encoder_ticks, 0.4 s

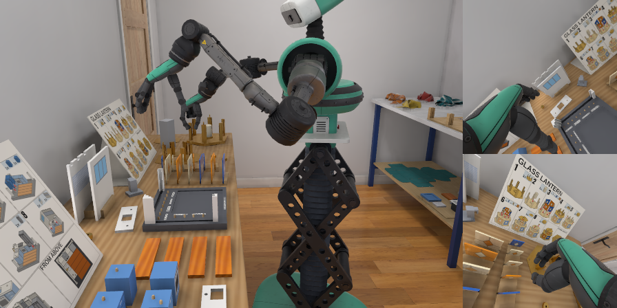R joints 85 23 -89 106 47 -88 87, 473 19 185, 0 0 -100, 100 -7 0, 17, tips 15 31 124, 23 63 126, 7 63 126, -10 40 66, -21 39 60. L joints 5 67 32 117 67 -97 19, 398 447 336, -1 1 -100, -99 -14 1, 96, tips 15 12 123, 21 -106 124, 4 -106 125, -13 -107 122, -28 -104 102. Torso joints 373. Base. Camera -20 1393 513, 23 -93 -30, -97 -23 -2
3009,2313,1033,3250,2577,1048,3037,17,15,31,124,23,63,126,7,63,126,-10,40,66,-21,39,60,2104,2814,2410,3378,2809,941,2268,96,15,12,123,21,-106,124,4,-106,125,-13,-107,122,-28,-104,102,373,0,0,2048

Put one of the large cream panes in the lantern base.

3006,2144,1014,3136,2570,1108,2988,17,15,31,124,23,63,126,7,63,126,-10,40,66,-21,39,59,2105,2815,2409,3378,2810,941,2269,96,15,12,123,21,-106,124,4,-106,125,-13,-107,122,-28,-104,102,372,0,0,2048
